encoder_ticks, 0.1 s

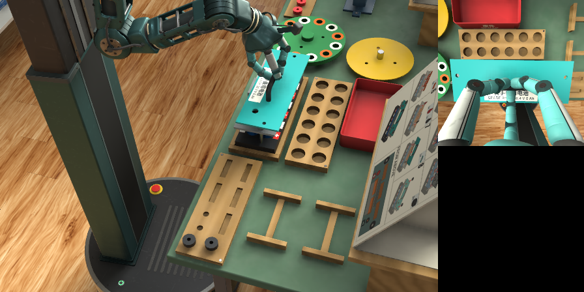R joints -2 -15 132 29 -73 125, 387 54 176, 32 -4 -95, -57 -80 -16, 8, tips 0 -9 148, 7 4 148, -16 10 152. Torso joints 803. Base. Camera 563 -1014 1114, -21 64 -74, 97 22 -8
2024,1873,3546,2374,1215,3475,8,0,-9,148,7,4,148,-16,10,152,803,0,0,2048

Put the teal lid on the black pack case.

1930,1848,3562,2313,1260,3551,0,0,-5,145,-3,-2,141,3,-2,140,803,0,0,2048
